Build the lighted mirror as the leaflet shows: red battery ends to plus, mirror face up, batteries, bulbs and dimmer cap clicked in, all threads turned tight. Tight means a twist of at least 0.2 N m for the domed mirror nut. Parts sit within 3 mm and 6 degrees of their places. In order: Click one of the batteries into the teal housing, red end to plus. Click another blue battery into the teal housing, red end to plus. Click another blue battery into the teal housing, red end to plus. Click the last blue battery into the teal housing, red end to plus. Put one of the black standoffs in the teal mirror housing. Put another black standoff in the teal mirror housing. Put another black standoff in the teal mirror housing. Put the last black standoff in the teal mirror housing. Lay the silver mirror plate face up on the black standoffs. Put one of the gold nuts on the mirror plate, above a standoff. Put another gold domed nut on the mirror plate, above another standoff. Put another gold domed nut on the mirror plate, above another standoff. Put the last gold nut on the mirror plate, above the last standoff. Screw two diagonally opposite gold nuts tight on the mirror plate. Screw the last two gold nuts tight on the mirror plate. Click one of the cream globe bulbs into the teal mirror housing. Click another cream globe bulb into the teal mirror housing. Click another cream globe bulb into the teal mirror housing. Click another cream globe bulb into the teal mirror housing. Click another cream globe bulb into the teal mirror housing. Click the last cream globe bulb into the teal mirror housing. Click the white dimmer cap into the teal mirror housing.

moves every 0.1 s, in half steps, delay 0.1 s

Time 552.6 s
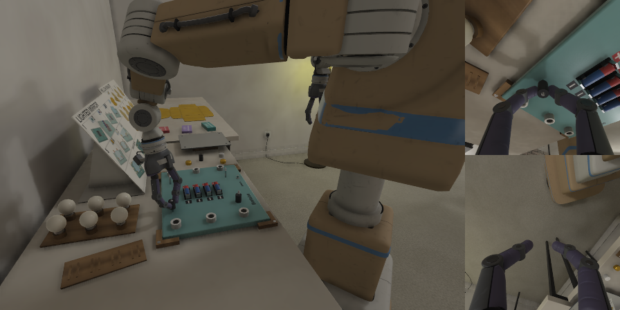C523 R583564493500600500422500438029t500477646i500523647e629477511 L458595387520598491541500591011t500515646i500487646e469498353

L500510498
hold
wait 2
Lt500493498i500509497
L501494496t500501500i500501500
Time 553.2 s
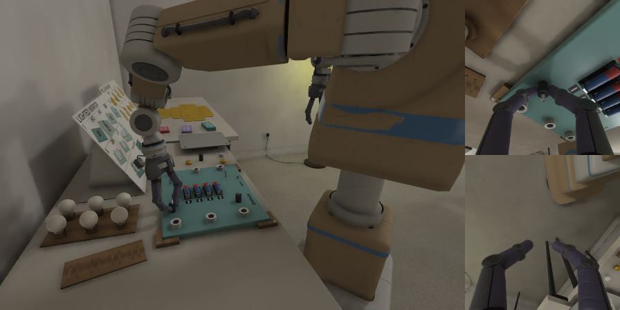C523 R583564493500600500422500438029t500477646i500523647e629477511 L458597387519598491541500591012t500515646i500487646e469499353

L501484496t500502500i500498500
L502474498t500504500i500496500
L502464498500494500500t500507500i500491500
L502456498500484500500
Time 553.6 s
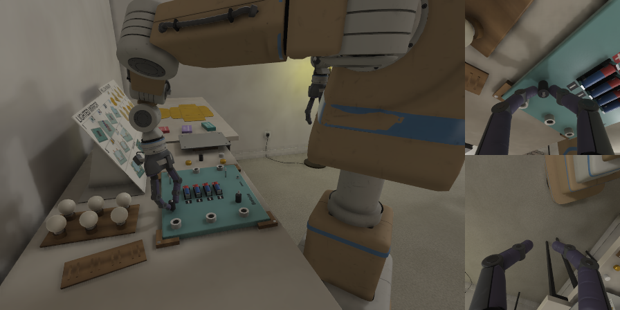C523 R583564493500600500422500438029t500477646i500523647e629477511 L458593387519598492540500592021t500520646i500483646e468496352

L496454501500460498500t500503500
L493458505499438496500
L488462512499420494500
L482466519501412494500
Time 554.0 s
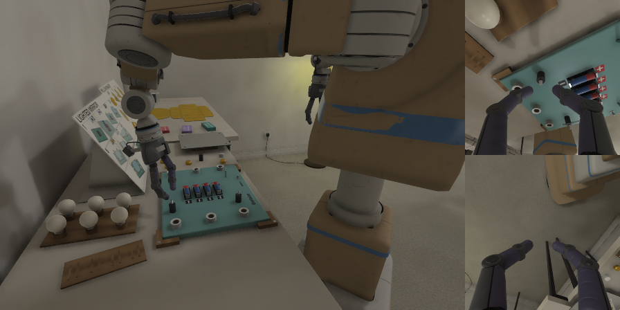C523 R583564493500600500422500438029t500477646i500523647e629477511 L456584389523597500499500600030t500523646i500477647e466493346

L478472527501412494500e498494486
L474478532503410493500e494498489
L472482532503410495500
L472488532503408495500
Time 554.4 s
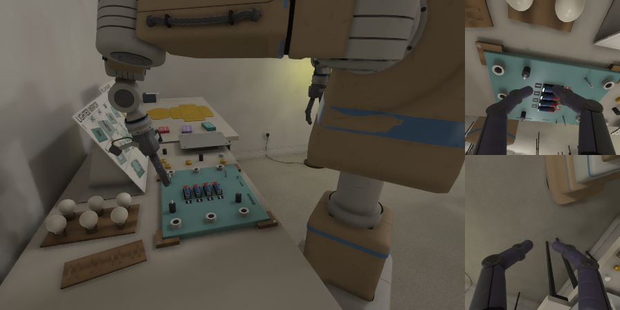C523 R583564493500600500422499438029t500477646i500523647e629477511 L451579397521596516439500579030t500523646i500477647e465493342

L473494534504408497500
L473494536506408497500
L475496534506410499500
L475498536506410499500
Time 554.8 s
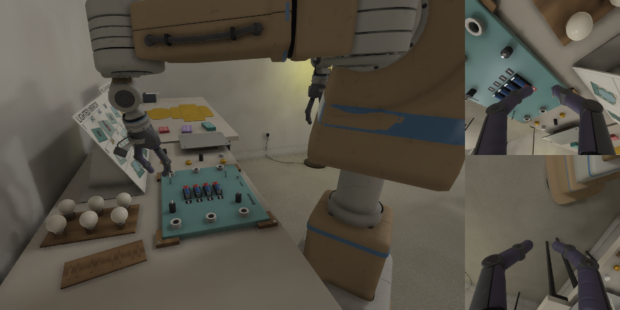C523 R583564493500600500422500438029t500477646i500523647e629477511 L444579405508595529403500525030t500523646i500477647e464498338

L473498538506408501500
L473498538506412501500
L475498538506410501500
L475496538507410503500
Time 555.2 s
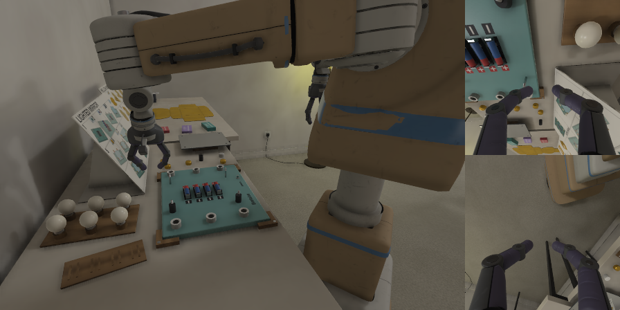C523 R583564493500600500422500438029t500477646i500523647e629477511 L438579413487594531408500461030t500523646i500477647e465502342

L477498536505416503500
L480496529503430504500
L487496520503448504500
L494496511503468504500
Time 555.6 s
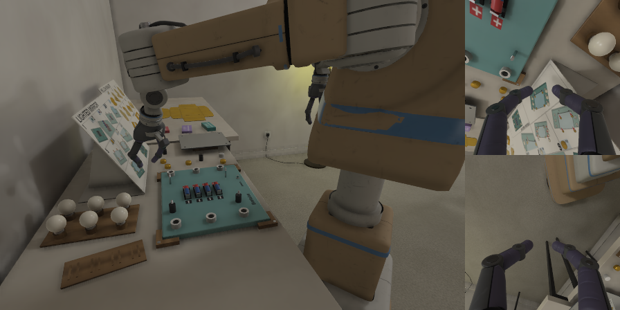C523 R583564493500600500422500438029t500477646i500523647e629477511 L433578420471593522440501420030t500523646i500477647e470503354

L496498503500486502500
L500498498
hold
hold
B501498500
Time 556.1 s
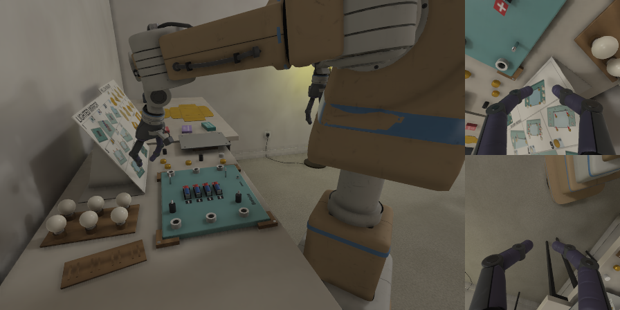C523 R583564493500600500422500438029t500477646i500523647e629477511 L432578421469593521445500417030t500523646i500477647e471503356

B505493502
B510485505
B515476507
B520468509
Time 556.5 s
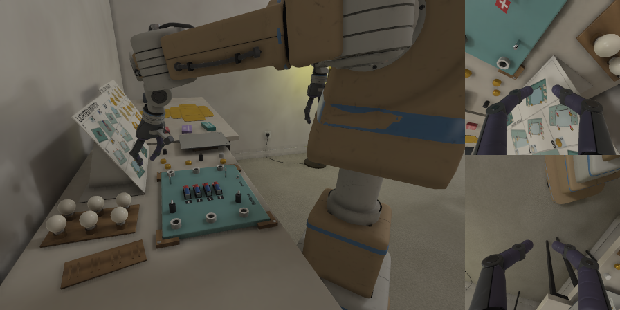C523 R582564497500600500422500437029t500477646i500523647e627477519 L432579424469593521445500416030t500523646i500477647e472503362

B524462511
B529455512
B532450514
B535445515
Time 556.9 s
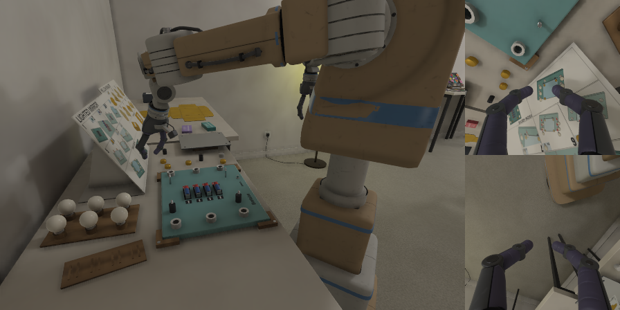C523 R578564518500600500424500434029t500477646i500523647e623477542 L431578440468593519448500415030t500523646i500477647e472503380

B537442516
B537442516
B539439517
B538441517
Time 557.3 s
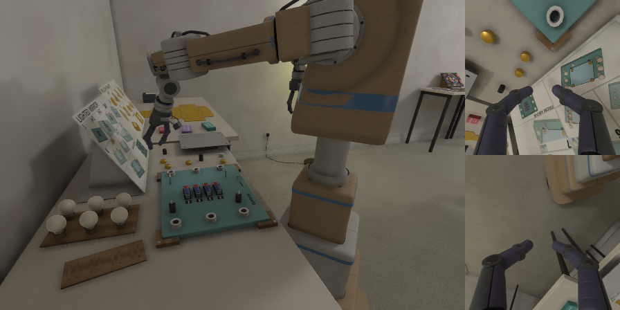C523 R572564547500600500428500431029t500477646i500523647e615477573 L428578462467593518452500412030t500523646i500477647e473503404

B536444516
B534447515
B531452514
B529456512
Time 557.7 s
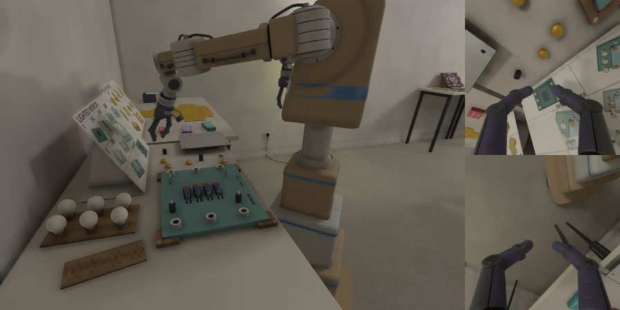C523 R564564574500600500431500428029t500477646i500523647e607476601 L425578482467593516456500410030t500523646i500477647e472503426

B524462510
B518471508
B514478506
B509486504
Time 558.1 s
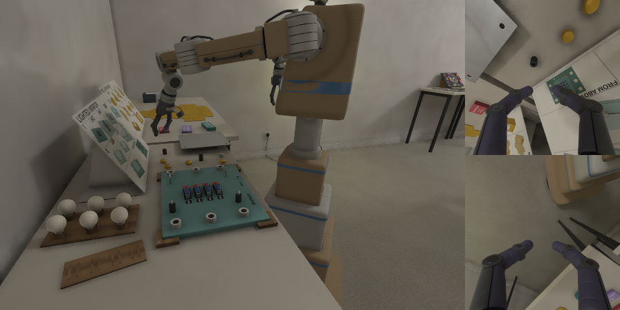C523 R559564591500600500433499426029t500477646i500523647e601476618 L422578496466593515459500409030t500523646i500477647e471503438

hold
hold
hold
hold
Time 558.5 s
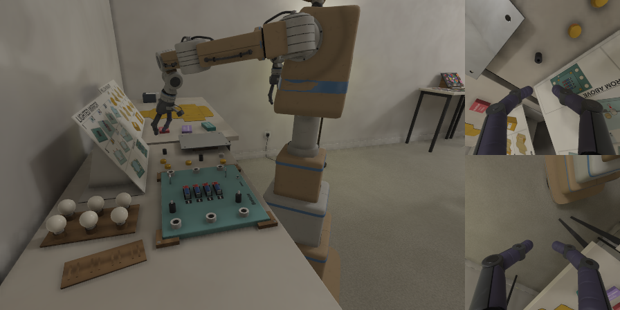C523 R558564593500600500433500425029t500477646i500523647e601477619 L422578497466593515459500409030t500523646i500477647e471503440

hold
L504506499
L506516497
L508534499
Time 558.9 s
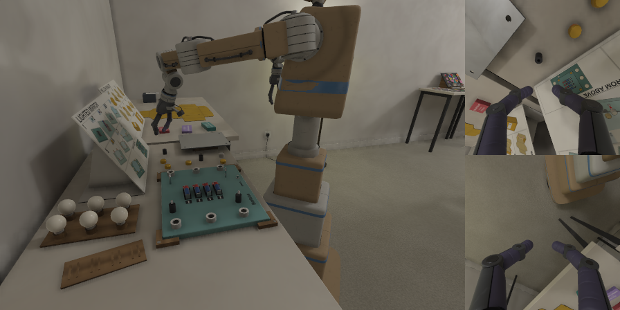C523 R558564594500600500433499425029t500477646i500523647e601477619 L422580498466593515459500409030t500523646i500477647e471504441

L510548501
L510556503
L510560503500502500500
L506556501
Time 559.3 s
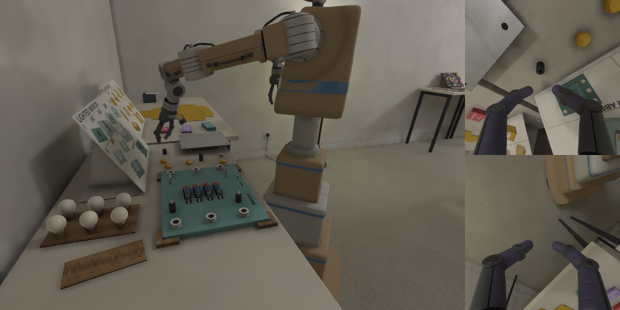C523 R558564594500600500433500425029t500477646i500523647e601477619 L423591498466593515459500409030t500523646i500477647e473511443

L504546497
L504534497
L501522496
L502508498
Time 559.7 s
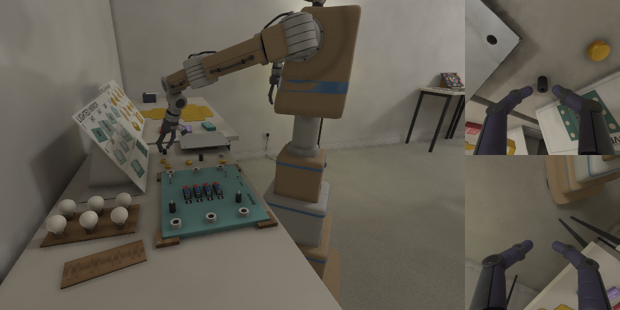C523 R558564594500600500433500425029t500477646i500523647e601477619 L424600499467593515458500409030t500523646i500477647e476515445

hold
hold
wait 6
Lt500495500i500505500
hold
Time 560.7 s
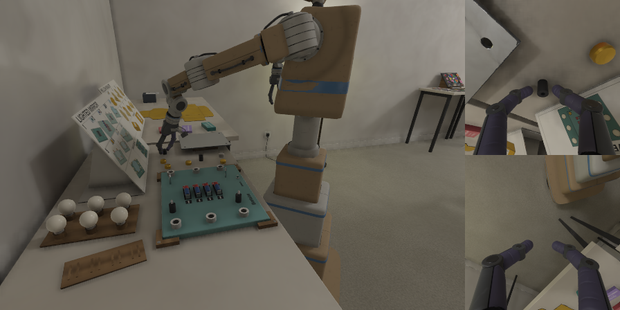C523 R558564594500600500433500425029t500477646i500523647e601477619 L424601499467593515459500409030t500523646i500477647e476515446

Lt500495500i500505500
Lt500495500i500505500
Lt500495500i500505500
Lt500495500i500505500
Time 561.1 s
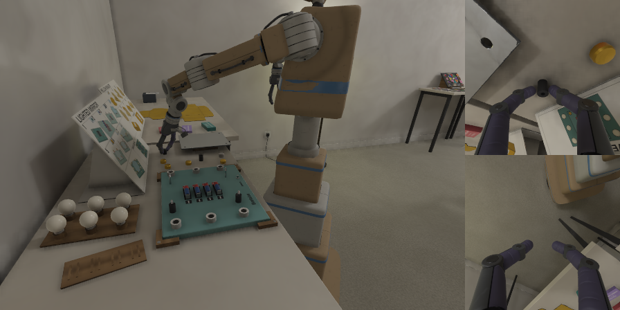C523 R558564594500600500433500425029t500477646i500523647e601477619 L424601499467593515459500409017t500516646i500483647e476515446

Lt500499500i500501500
Lt500495498i500508497
Lt500490495i500515493
Lt500487494i500520491
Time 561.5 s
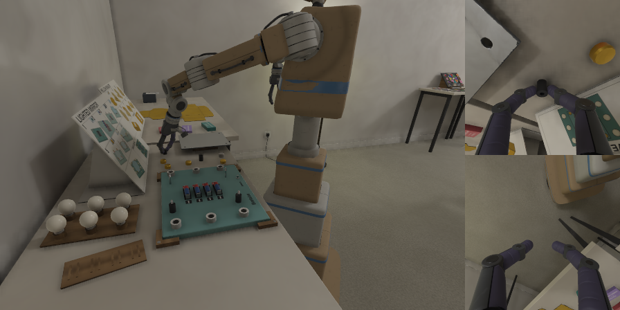C523 R558564594500600500433500425029t500477646i500523647e601477619 L424601499467593515459500409013t500514646i500485647e476515446

L504490497
L503478495t500488495
L505460489
L507442479
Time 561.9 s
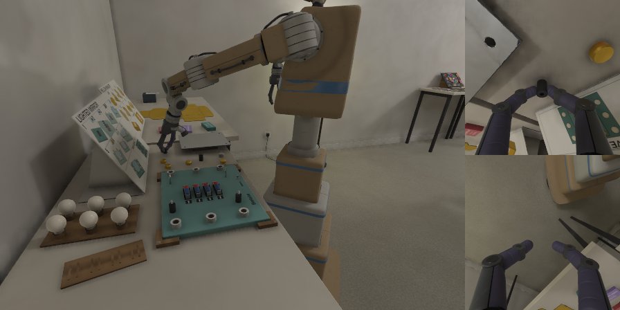C523 R558564594500600500433500425029t500477646i500523647e601477619 L424598499466593515459500409011t500513646i500486646e474514443

L516434455
L526438426
L534450400
L537468390
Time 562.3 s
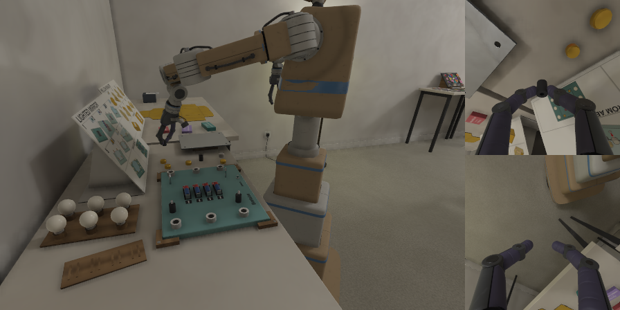C523 R558564594500600500433499425029t500477646i500523647e601477619 L428586488466593516459500409011t500513646i500486646e469510424

L538480385e502490389
L538488385e511484391
L538494385e519478390
L540500383e529480391
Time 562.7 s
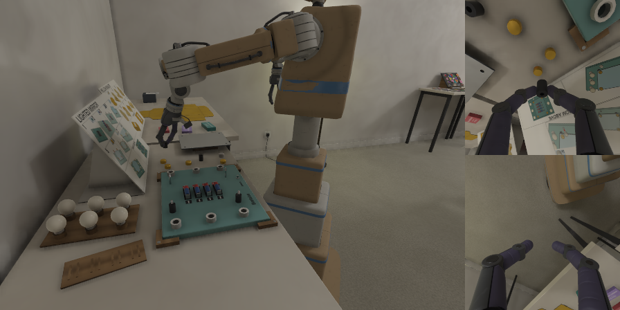C523 R558564594500600500433499425029t500477646i500523647e601477619 L435582464465593516459500409011t500513646i500486646e471507399

L540500383
L540500385
L539498389
L534500402
